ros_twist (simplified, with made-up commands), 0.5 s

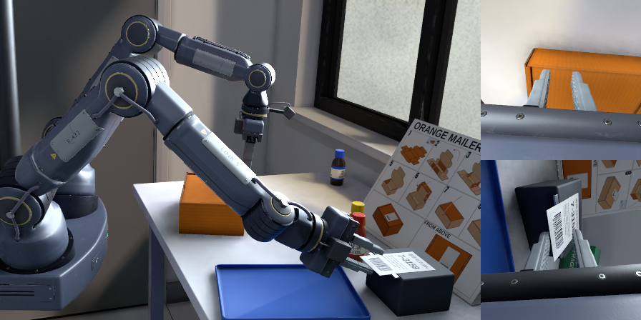R 713 -347 889, 89 18 -42, 41 9 91, 30. L 524 115 926, -9 1 -100, -5 -100 0, 28. Base. Camera 389 -1244 1328, 8 96 -28, 100 -7 5

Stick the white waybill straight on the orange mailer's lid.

right_twist: {linear: {x: 0.004, y: 0.000, z: -0.001}, angular: {x: 0.00, y: 0.00, z: 0.00}}
right_gripper: {position: 0.000}
left_twist: {linear: {x: 0.000, y: 0.000, z: 0.000}, angular: {x: 0.00, y: 0.00, z: 0.00}}
left_gripper: {position: 0.028}
cmd_vel: {linear: {x: 0.000, y: 0.000}, angular: {z: 0.000}}
